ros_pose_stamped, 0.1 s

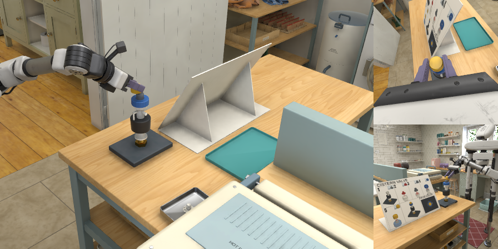R 695 -246 241, 71 -38 -59, -46 -89 0, 33. Base. Camera -331 -782 845, 79 29 -54, 36 -93 4
pose: {position: {x: 0.6947, y: -0.2464, z: 0.2409}, orientation: {x: 0.866, y: -0.211, z: 0.439, w: 0.110}}
gripper: {position: 0.0328}
base: {forward: 0.0000, left: 0.0000, turn_left: 0.000}

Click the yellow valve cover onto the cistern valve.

pose: {position: {x: 0.7060, y: -0.2523, z: 0.2328}, orientation: {x: 0.865, y: -0.211, z: 0.441, w: 0.110}}
gripper: {position: 0.0213}
